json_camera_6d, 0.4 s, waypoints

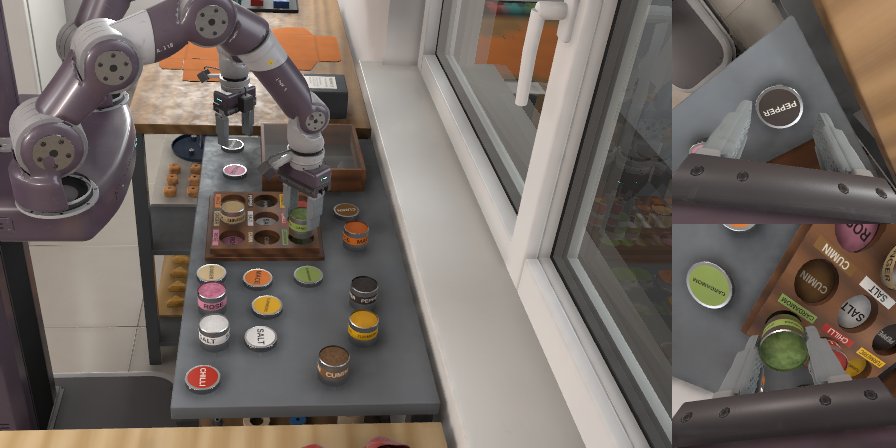R -67 -14 1505, -7 83 55, -76 -41 51, 48. L -243 -214 1856, -6 83 55, 64 -39 66, 70. Base. Camera 893, 6 -83 -55
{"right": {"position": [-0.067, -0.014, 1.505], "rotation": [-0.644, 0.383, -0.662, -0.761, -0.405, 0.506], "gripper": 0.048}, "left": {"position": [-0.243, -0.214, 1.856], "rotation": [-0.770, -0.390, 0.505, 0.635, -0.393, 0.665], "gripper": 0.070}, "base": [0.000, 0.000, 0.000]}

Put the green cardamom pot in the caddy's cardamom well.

{"right": {"position": [-0.068, 0.005, 1.517], "rotation": [-0.645, 0.386, -0.660, -0.761, -0.404, 0.507], "gripper": 0.038}, "left": {"position": [-0.243, -0.214, 1.856], "rotation": [-0.770, -0.390, 0.505, 0.635, -0.393, 0.665], "gripper": 0.070}, "base": [0.000, 0.000, 0.000]}
